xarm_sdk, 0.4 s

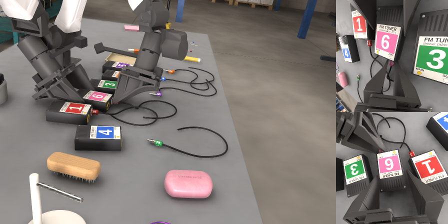R 236 67 28, 64 -4 -76, -4 -100 1, 71. L 312 87 20, -14 -51 -85, 4 85 -52, 19. Camera 513 -674 393, -7 89 -45, 98 14 12
right.set_servo_cartesian([235.9, 66.5, 28.1, 178.9, -40.1, -1.4])
right.set_gripper_position(799)
left.set_servo_cartesian([312.3, 87.0, 20.1, -148.2, -5.6, 173.8])
left.set_gripper_position(216)

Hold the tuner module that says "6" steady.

right.set_servo_cartesian([235.8, 63.8, 26.6, 178.1, -39.8, -1.0])
left.set_servo_cartesian([310.8, 88.2, 22.5, -148.3, -5.7, 173.6])
left.set_gripper_position(202)
